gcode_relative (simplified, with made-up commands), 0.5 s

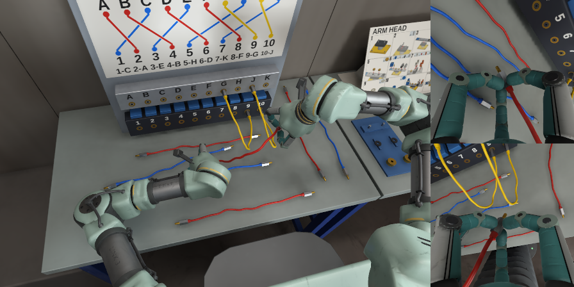R 483 -136 1094, 41 5 -91, -68 -65 -34, 12, tips 0 -17 132, 11 3 131, -12 6 132. L 518 88 934, 66 0 -75, 73 -21 65, 8, tips 0 16 131, 5 -3 127, -11 -8 132. Base. Camera 74 168 1698, 55 -16 -82, -23 -97 3

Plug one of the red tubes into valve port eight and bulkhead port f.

T1 G91 G1 X66.3 Y4.5 Z24.0 A-5.4 B-22.5 C9.5 S0.0
T1 M100 (thumb) 0.0 3.3 -3.2
T1 M100 (index) -3.9 -2.0 -3.0
T1 M100 (middle) 3.4 -2.7 -4.2
T2 G91 G1 X68.2 Y-26.2 Z-2.0 A-11.0 B-25.6 C4.5 S0.0
T2 M100 (thumb) 0.0 -2.9 -3.7
T2 M100 (index) -3.0 1.8 -2.5
T2 M100 (middle) 3.6 3.8 -5.1
